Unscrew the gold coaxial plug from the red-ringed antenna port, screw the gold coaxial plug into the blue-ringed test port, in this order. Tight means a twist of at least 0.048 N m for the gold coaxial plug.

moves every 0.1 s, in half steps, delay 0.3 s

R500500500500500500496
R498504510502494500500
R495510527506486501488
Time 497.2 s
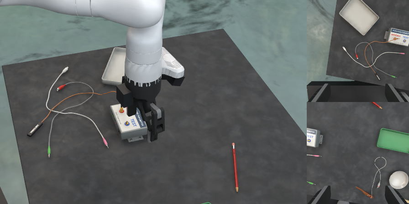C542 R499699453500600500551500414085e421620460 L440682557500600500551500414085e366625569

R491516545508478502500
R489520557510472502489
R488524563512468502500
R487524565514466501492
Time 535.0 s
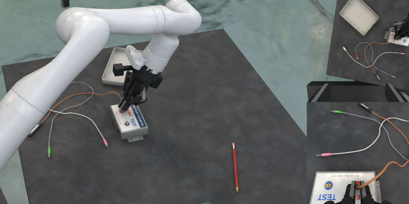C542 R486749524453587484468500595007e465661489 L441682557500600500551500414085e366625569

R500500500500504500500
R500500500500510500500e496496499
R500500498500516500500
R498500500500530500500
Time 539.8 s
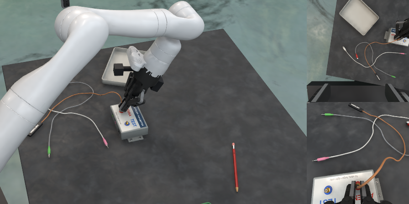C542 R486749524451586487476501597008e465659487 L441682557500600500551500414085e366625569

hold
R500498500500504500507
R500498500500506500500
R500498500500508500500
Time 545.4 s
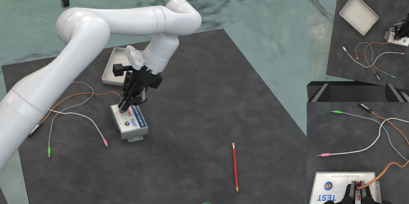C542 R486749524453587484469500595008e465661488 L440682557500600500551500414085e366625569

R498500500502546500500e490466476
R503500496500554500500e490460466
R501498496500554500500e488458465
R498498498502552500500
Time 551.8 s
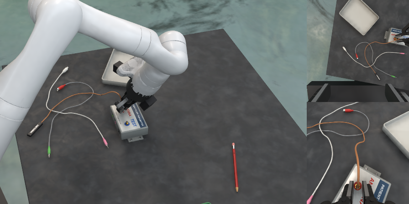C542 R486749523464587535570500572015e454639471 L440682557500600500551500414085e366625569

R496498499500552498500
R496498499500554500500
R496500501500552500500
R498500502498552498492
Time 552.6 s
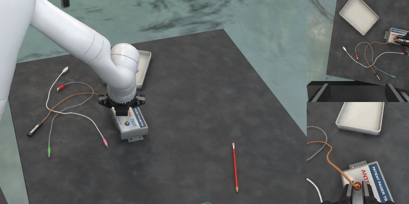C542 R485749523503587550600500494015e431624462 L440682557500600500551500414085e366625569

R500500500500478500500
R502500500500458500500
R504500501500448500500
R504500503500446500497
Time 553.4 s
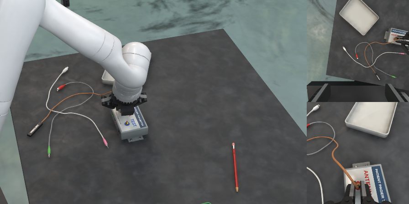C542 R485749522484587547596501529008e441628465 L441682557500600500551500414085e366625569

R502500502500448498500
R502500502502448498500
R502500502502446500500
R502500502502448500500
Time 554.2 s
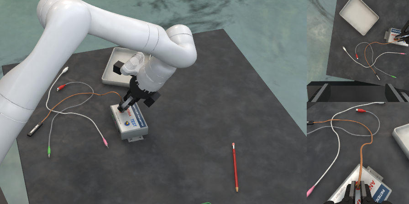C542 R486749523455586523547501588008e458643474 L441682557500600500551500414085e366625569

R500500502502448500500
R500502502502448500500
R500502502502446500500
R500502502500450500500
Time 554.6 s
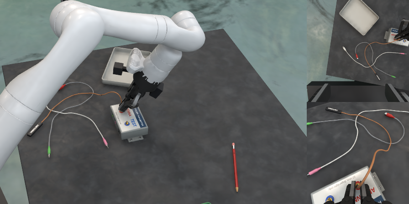C542 R486749524450587503507500600008e463652480 L440682557500600500551500414085e366625569

R500502502500470500500
hold
hold
hold
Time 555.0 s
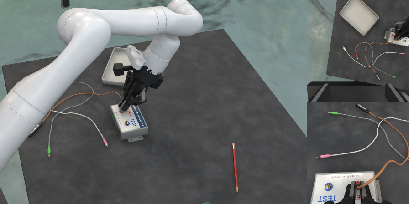C542 R486749524452586484469501595008e466661488 L440682557500600500551500414085e366625569

R500502500500502500510
R500502500500506500507
R500502500500510500500
R500502500500514498500
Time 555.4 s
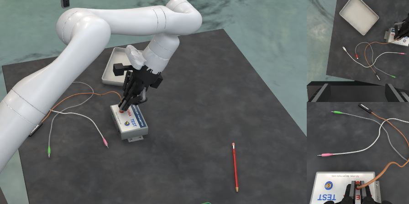C542 R486749524452586484468500595008e465661489 L440682557500600500551500414085e366625569

R500502498500528500500
R500500498500544500500
R503496496500552500500
R498496498502554500500
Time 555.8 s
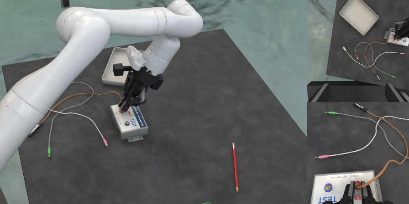C542 R486749524451587488477500597014e465660487 L440682557500600500551500414085e366625569

R501500496500554498500
R501498496500554498500e473454472
R498496498502552500500
R498498498500552500500
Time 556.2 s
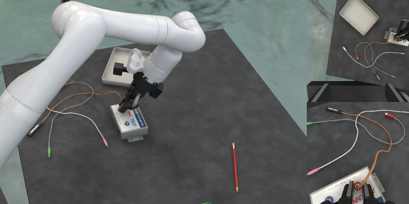C542 R486750524450586508516500599015e464652480 L440682557500600500551500414085e366625569

R500498498500552500500
R498500498500552498500
R499500496500552498500
R496498499500552500500
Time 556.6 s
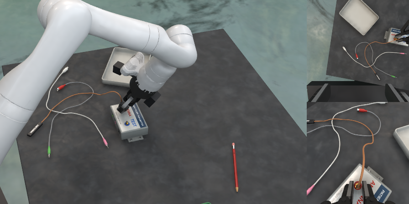C542 R486749523457586527554501584015e458643474 L440682557500600500551500414085e366625569

R498498498500554500500
R496498497500552498500
R496498497500552498500
R496500501500552500500
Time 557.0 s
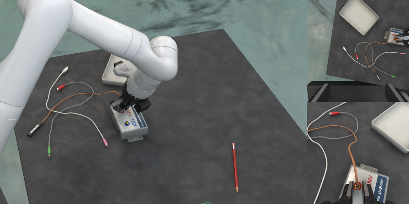C542 R485749523471586541583501556015e450634468 L441682557500600500551500414085e366625569

R498500500500552500500
R498500502498552498492
R496500499498552498500
R496498499500550500500
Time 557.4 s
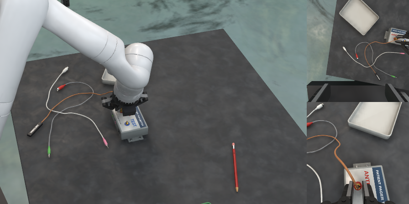C542 R485749522490586549598501519015e440627464 L440682557500600500551500414085e366625569

R498498498500530500500
hold
hold
R500498500500500500497
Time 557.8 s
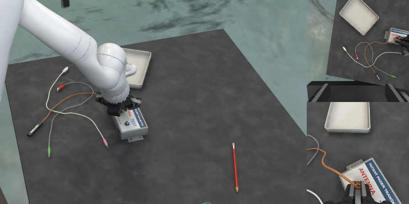C542 R484749522509586550598501482008e429623461 L440682557500600500551500414085e366625569

hold
hold
hold
hold
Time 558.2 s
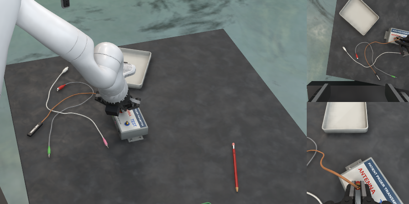C542 R484749522509587549598500480008e428622461 L440682557500600500551500414085e366625569

R500498502
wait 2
R502498500500476500500
R502498500500454500500
R504498501500446498500
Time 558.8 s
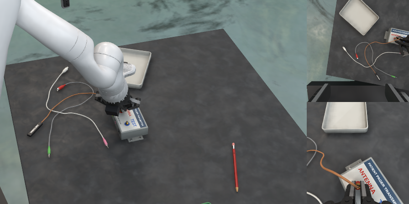C542 R484749522509587549598500480008e428622461 L440682557500600500551500414085e366625569

R504498503502444498500
R504498503502446498500
R504498503502446498500e545528519
R504498503502446498500
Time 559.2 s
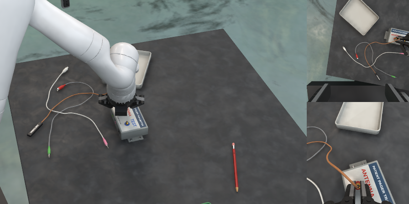C542 R485749522493587549599501514008e439627464 L440682557500600500551500414085e366625569

R504498503502448498500
R502498502502448498500
R502498502502446498500
R502498502502446498500
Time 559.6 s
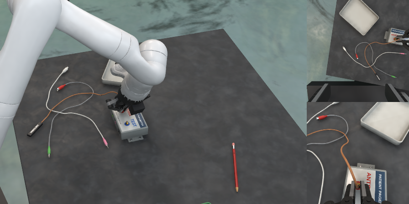C542 R485749522475587543587501549008e447632467 L441682557500600500551500414085e366625569

R502498502502448498500
R502498502502448498500
R501498504502448498500
R501498504502448498500
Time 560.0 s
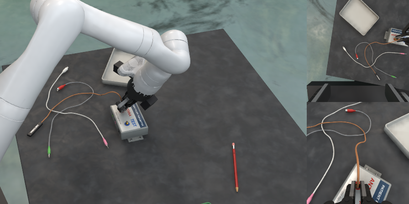C542 R486749523458586527556501583008e458642474 L441682557500600500551500414085e366625569

R501498504502446498500
R501498504502446500500
R501498504502448500500
R499498504502448498500
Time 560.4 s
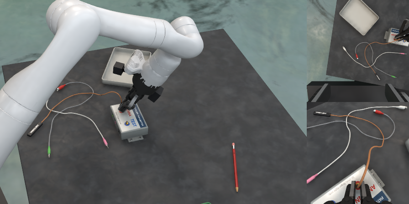C542 R486749524451587508517501598008e464652480 L441682557500600500551500414085e366625569

R499498504502446498500
R499498504502446500500
R499496504502448500500
R500498502502448500500
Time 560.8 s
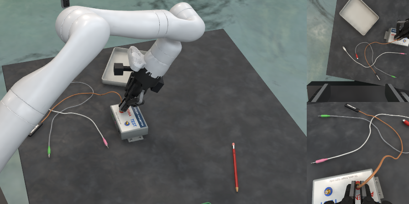C542 R486749524452587487476501597008e465661488 L440682557500600500551500414085e366625569

R496504501500450502500
R498502502498470500500
R500500502498490500500
hold
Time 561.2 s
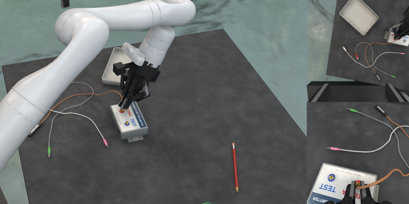C542 R486748525459587472443500582008e464665493 L440682557500600500551500414085e366625569

hold
hold
hold
R498502498
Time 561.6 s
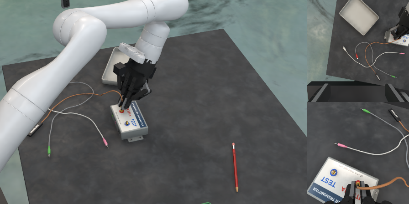C542 R486748525463586466432500573008e462667496 L441682557500600500551500414085e366625569

hold
hold
hold
R500492500
R501482496
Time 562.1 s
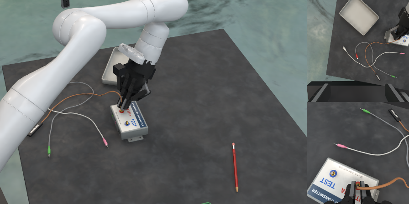C542 R486749525463586466432500573008e462666496 L440682557500600500551500414085e366625569

R505482485
R512492472
R513498464
R511498463
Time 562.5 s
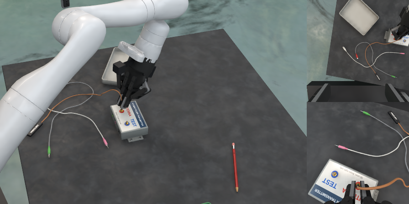C542 R486746524463586466432500573008e462666495 L440682557500600500551500414085e366625569

R511500465
R510502467
R509506475
R505510485
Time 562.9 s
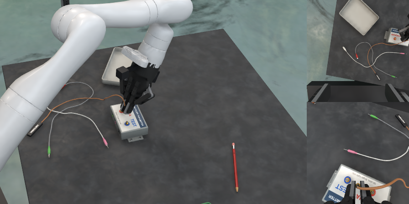C542 R488746517463586466432500573008e462661491 L440682557500600500551500414085e366625569

R501508494
hold
hold
hold
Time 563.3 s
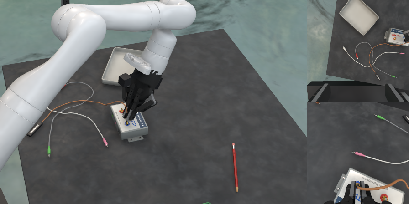C542 R490747512463586466432500574008e463659488 L440682557500600500551500414085e366625569

hold
R500500502
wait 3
R500504500
R502506500
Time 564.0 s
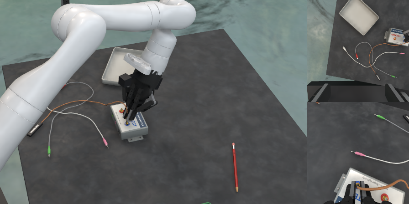C542 R490747512463586466432500573008e463659489 L440682557500600500551500414085e366625569

R500508500
R500508500
R500506500
R500506500
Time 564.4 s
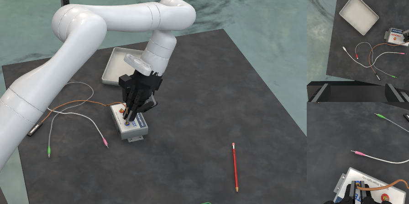C542 R490748512463586466432500574008e463659489 L440682557500600500551500414085e366625569

hold
hold
R500504500500522500500
R502504500500546500500
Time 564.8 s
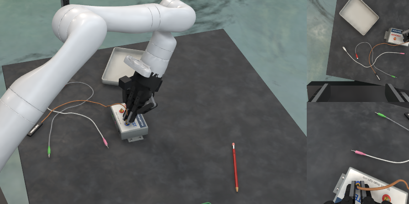C542 R490749512463586466432500574008e463659489 L440682557500600500551500414085e366625569

R502502498502556500500
R500502498500556498500e506480471
R500502498500556500500e501478474
R500502498500554500500e502476470
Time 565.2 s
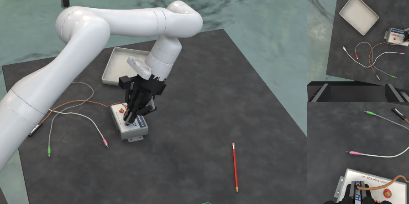C542 R490749512456586475450500587008e465659486 L440682557500600500551500414085e366625569

R500502498500554500500
R500502498498554500500
R500502498498554500500
R500502498498554500500
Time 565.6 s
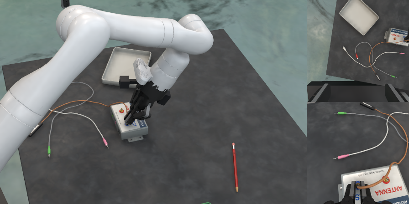C542 R491749511450586499496499600008e466652477 L440682557500600500551500414085e366625569

R498502498498552500500
R498502500500552500500
R498502500500554500500
R498502500498554502500
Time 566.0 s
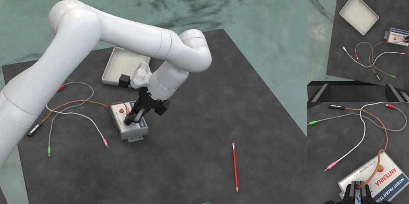C542 R491749510454587519537500593008e462644470 L440682557500600500551500414085e366625569

R498502500498552502500
R498502500498552500500
R498502500498552500500
R498502500500552502500
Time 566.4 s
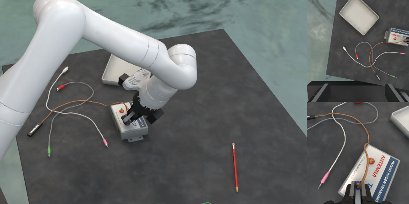C542 R490749510463586535568500573008e457637465 L440682557500600500551500414085e366625569

R496502499500554502500
R496502501498554502500
R498502502498552502500
R498502502498552502500
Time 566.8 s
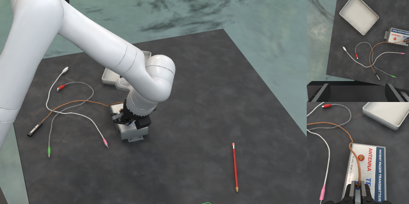C542 R490749509481586547592499540008e448630460 L440682557500600500551500414085e366625569

R498502502500552502500
R498502502500548502500
R498502502500528502500
R500502502500508502500
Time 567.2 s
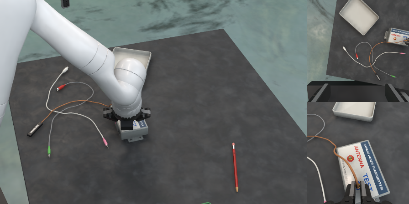C542 R489749509504586550600499493008e434622456 L440682557500600500551500414085e366625569

hold
hold
R500502500500496502507
R500500500500494502500e502504511
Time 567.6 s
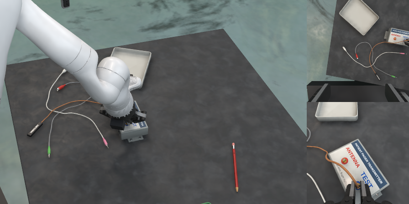C542 R489749509511586549598499480008e430621456 L440682557500600500551500414085e366625569

R500500500500490500500
R500500502500484500500
R502500502500470500500
R504498501500454500500
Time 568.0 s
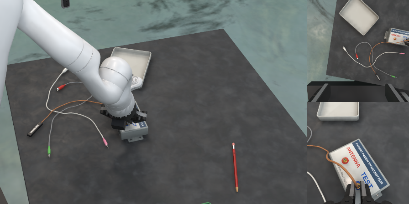C542 R489749509508586550599500484008e431622457 L440682557500600500551500414085e366625569

R505500497500448500500
R502500498500446500500
R502500500500446502500
R504500501500446502500
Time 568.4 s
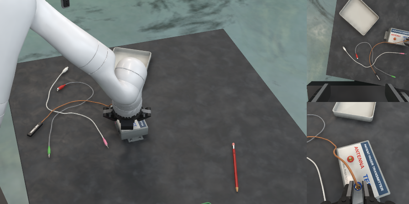C542 R489749509496587550600500509015e436624458 L441682557500600500551500414085e366625569

R504502503500446500500
R504502503500448500500
R504500503500448502500
R502500502500448502500
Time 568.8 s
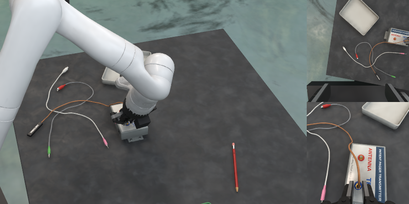C542 R490749510474587542585500552015e450631462 L440682557500600500551500414085e366625569

R499502504500446500500
R502502502500446500500
R501500504500448502500
R501500504500448502500
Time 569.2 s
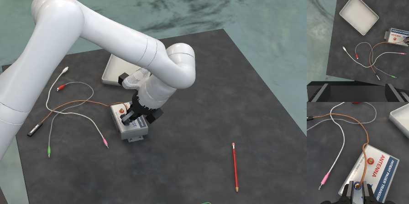C542 R490749510461587531562500578015e456637466 L440682557500600500551500414085e366625569

R499500504500448500500
R500502502500448500500
R499502504500446500500
R499502504500446502492
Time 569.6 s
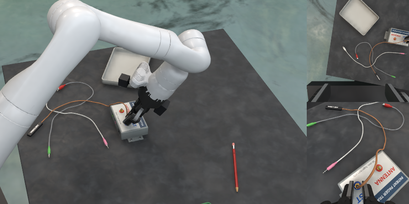C542 R491749511452587513526500597015e463645471 L440682557500600500551500414085e366625569

R499500504500448502500
R499502504500452500500
R497502504500472500500
R500500500498498500500
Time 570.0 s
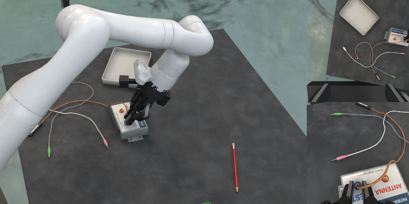C542 R491749511450586493486500599015e467652477 L440682557500600500551500414085e366625569

R500500500500524500497
R500500500500542500500
R500500498500550500500
R500500500500554500500
